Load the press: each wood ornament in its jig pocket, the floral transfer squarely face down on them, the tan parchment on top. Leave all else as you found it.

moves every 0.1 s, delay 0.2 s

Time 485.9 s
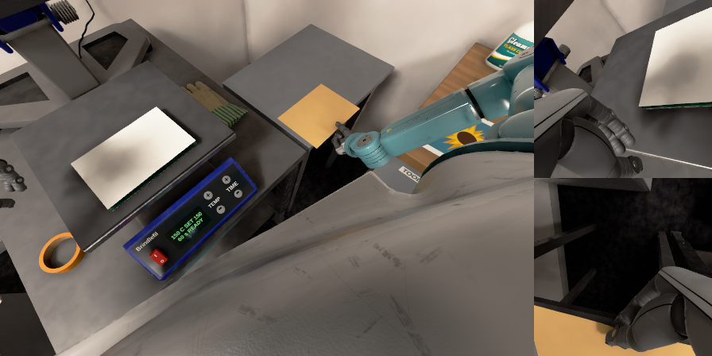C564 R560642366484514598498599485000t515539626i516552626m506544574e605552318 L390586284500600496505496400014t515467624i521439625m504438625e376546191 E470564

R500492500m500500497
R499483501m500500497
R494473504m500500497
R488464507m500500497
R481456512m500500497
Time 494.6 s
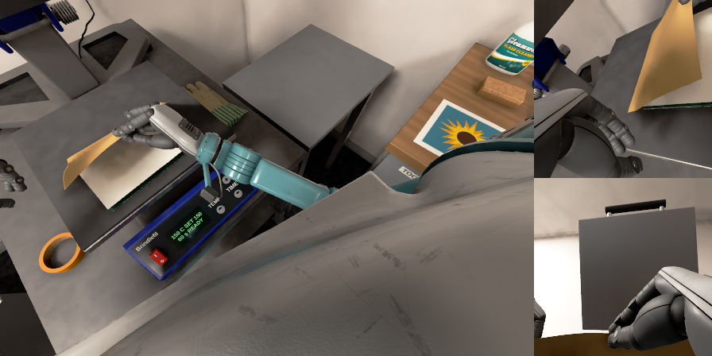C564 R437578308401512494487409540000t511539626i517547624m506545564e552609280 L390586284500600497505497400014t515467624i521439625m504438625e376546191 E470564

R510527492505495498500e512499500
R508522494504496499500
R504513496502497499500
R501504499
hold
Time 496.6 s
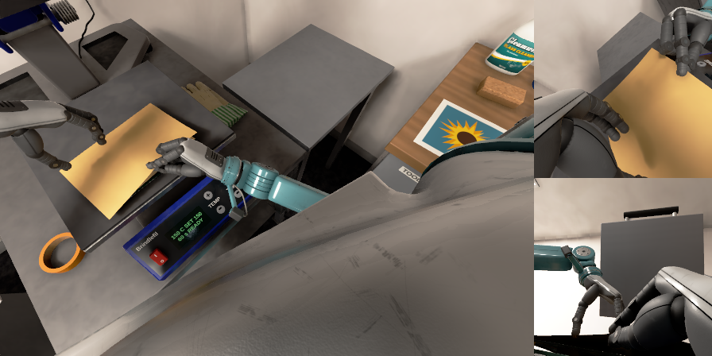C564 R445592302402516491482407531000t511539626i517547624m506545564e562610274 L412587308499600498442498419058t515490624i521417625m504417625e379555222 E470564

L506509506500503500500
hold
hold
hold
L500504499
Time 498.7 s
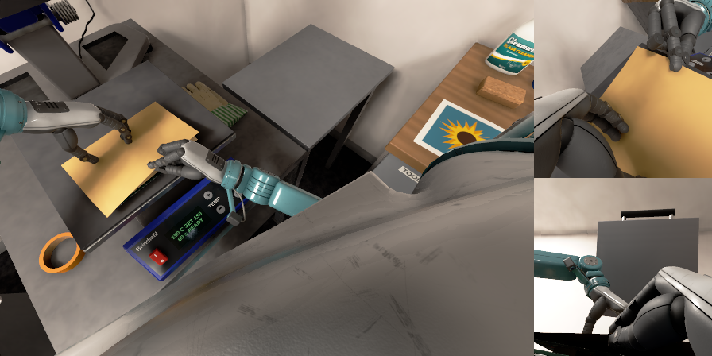C564 R446592302401516498484407532000t511539626i517547624m506545564e561610269 L418594314499600500430499428058t515490624i521417625m504418625e383559231 E470564

hold
hold
R500500500 Lm499497501
hold
Li499499499
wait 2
Lm500497500
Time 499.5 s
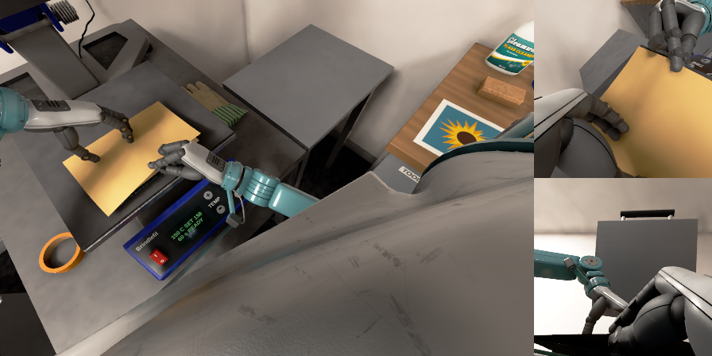C564 R446592302401516499484407532000t511539626i517547624m506545564e561610268 L418594314500600500429499429059t515490624i521416626m504417626e383560232 E470564

hold
Li501501500
hold
hold
hold
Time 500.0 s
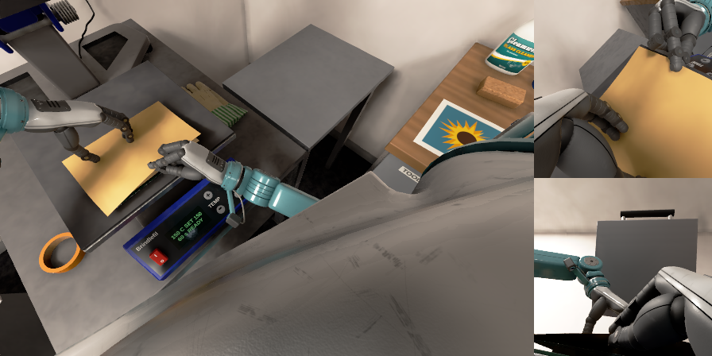C564 R446592302401516499484407532000t511539626i517547624m506545564e561610268 L418595314499600499429499429059t515490624i521416625m504416625e383560232 E470564

hold
R499500500 L499503499
R498500499 L498503499i500502501
R498500499 L498503499m499498501
R498500499 L497503498
hold
Lt500496500i500502500m500501500
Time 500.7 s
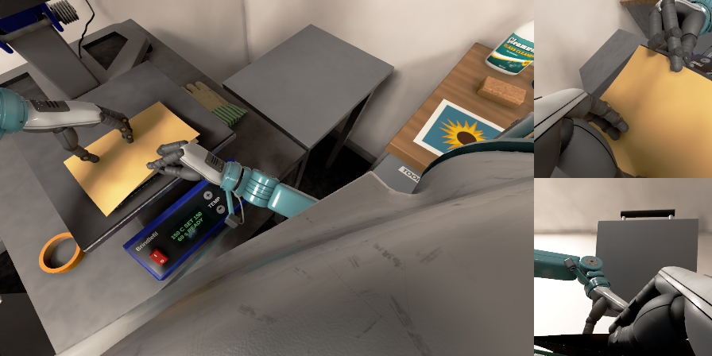C564 R445592301401516499484407532000t511539626i517547624m506545564e561610267 L418594314500600500429499429060t515490624i521416626m504415625e383560231 E470564

Rt505508498i500499500m500499503 L499503499499500501500t500492500i500504500m500503500
Rt505499499i499510502m500500506
Rt504493499i497517502m500500506 Lm500503500
Rt505492499i498515501m500500506 Lt500506500i500500499m500501500
Ri499510499m500499505 Lm500499500
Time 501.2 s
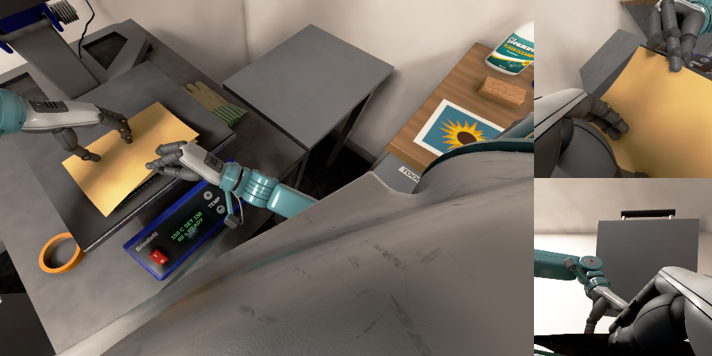C564 R445592301401516499484407532000t511539625i517549625m506544567e561610267 L417594314500600500429499429053t515484624i521416626m504417625e383560231 E470564

Ri500503499m500500502 Lt500506500m500499500
Rt500499500m500500502
R500500500m500500501 L499503500
R502500498
R505500495
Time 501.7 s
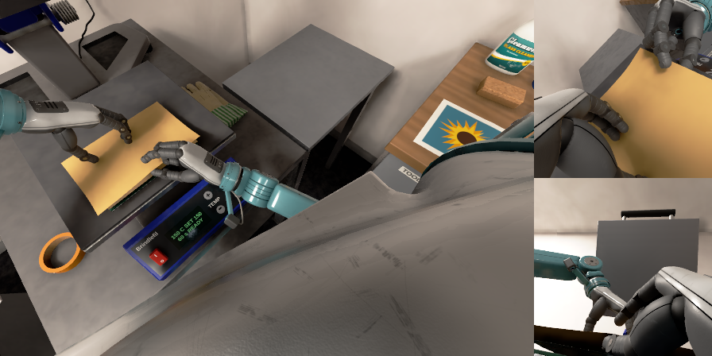C564 R445592301401516499484407532007t516531624i515563625m506544573e561610267 L417595314499600500429499429058t515489624i521416625m504417625e383560231 E470564

R508500492 Li500501501
R512499491 Lm500499501
R515494496
R519489504t500497500i500502500
R529483513t500492500i500508500 L500500499
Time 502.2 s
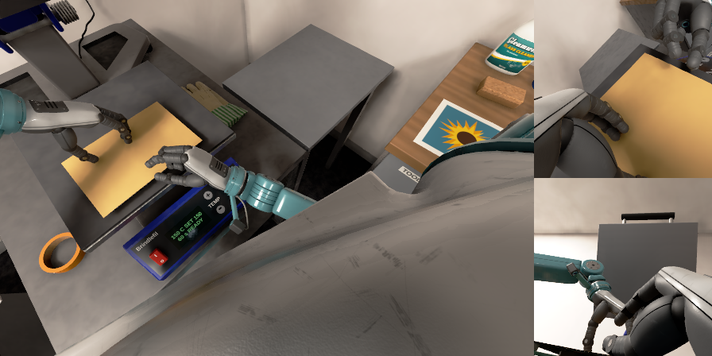C564 R449591298401516499484407532007t515531625i516563625m506544574e564610265 L417594314499600500429499429058t515490624i521416626m504417625e383560231 E470564

R539480520t500489500i500511500 L499496499
R544481527t500491500 L496489495
R545484532 L492485489
R543486534 L482487475500495500500m500501500
R540488533e527484510 L473491463500489500500t500497500i500502500m500503500
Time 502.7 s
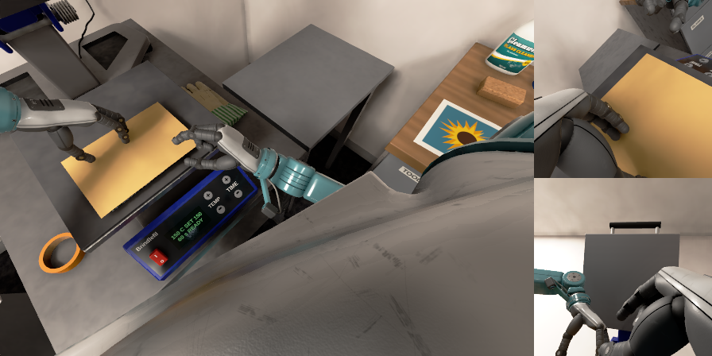C564 R466583306401517499484407532022t515521625i516572625m506544574e581605271 L416592313499600499429498429058t515490624i521417626m504416626e382558230 E470564

R531491525e519488506 L468495456500483500500t500495500i500504500m500505500
R521494517 L467497454500479499500t500495500m500505500
R511497509 L467498454500477499500t500496500i500505500m500506500e495480436
R503500503 L467498455500477500500t500496500i500505500m500505500e500473437
L467498455500478500500t500496500e506469439
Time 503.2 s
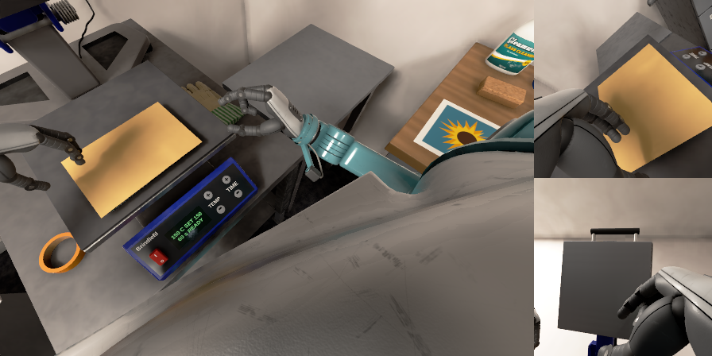C564 R485577321401517499484407532024t515520625i516574625m506544574e595597278 L403588293499600499448499415051t515486624i521420626m504420626e376553206 E470564

L468499455500478500500t500498500i500503499m500502499
L468498456500481500500t500494499i500505499m500503499
L469498458500485500500t500499500i500501500m500501500
L475499466500491500500i500499500
L483499477m500499500
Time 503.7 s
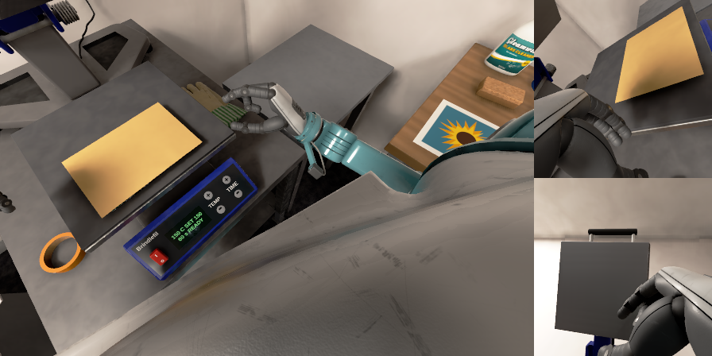C564 R486577322401516499484407532024t515520625i516574625m506544574e595597277 L385587269500600500486500401040t515481624i521427625m504426625e380536174 E470564

L491500489
L497500497
hold
hold
hold
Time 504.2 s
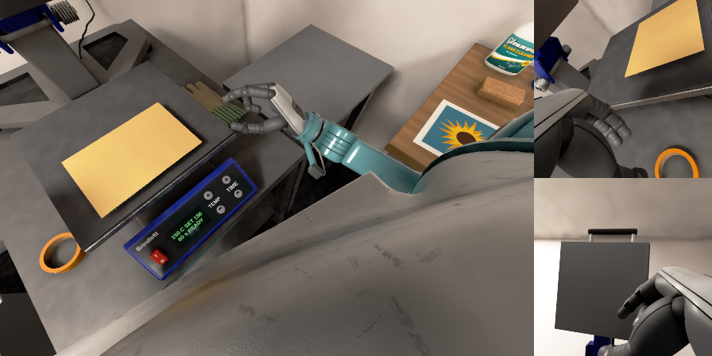C564 R485577322401516499484407533024t515520625i516574625m506544574e595597277 L377587258500600500494500400040t515481624i521426625m504426625e386527165 E470564

hold
hold
hold
hold
hold
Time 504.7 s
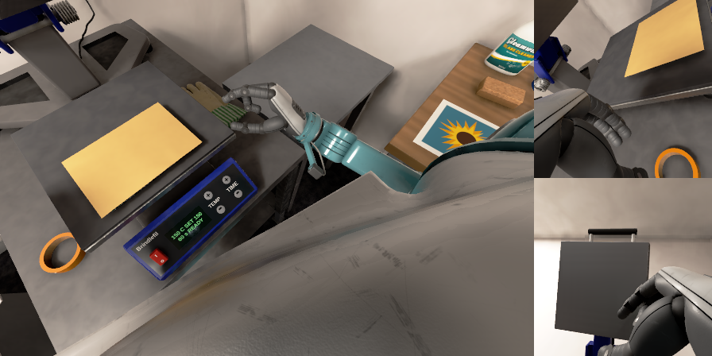C564 R485577322401516499484407533024t515520625i516574625m506544574e595597277 L377587258500600500494500400040t515481624i521426625m504426625e386527165 E470564

hold
hold
hold
hold
hold
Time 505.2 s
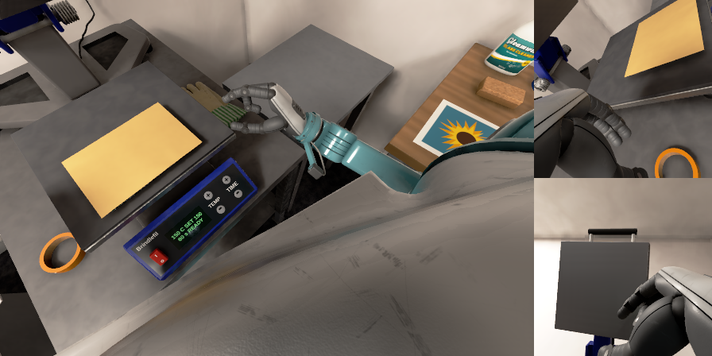C564 R485577322401516499484407533024t515520625i516574625m506544574e595597277 L377587258500600500494500400040t515481624i521426625m504426625e386527165 E470564

done
